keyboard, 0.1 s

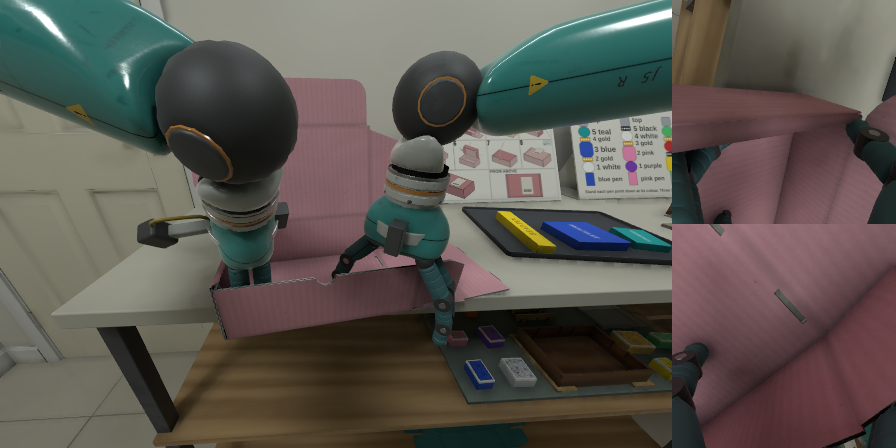R 66 225 242, -8 100 5, 87 10 -49, 126, tips 0 -73 145, 12 71 146, -12 71 147. L -123 186 280, -28 78 56, -28 -62 73, 91, tips 0 61 144, 12 -49 146, -12 -45 147. Base. Head 0 25. Camera 1053, 0 42 91, 100 0 0

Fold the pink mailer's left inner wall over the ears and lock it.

R> x14 L> r2 s1 i2 x2 thumb 0 2 0 index 0 -3 0 middle 0 -3 0
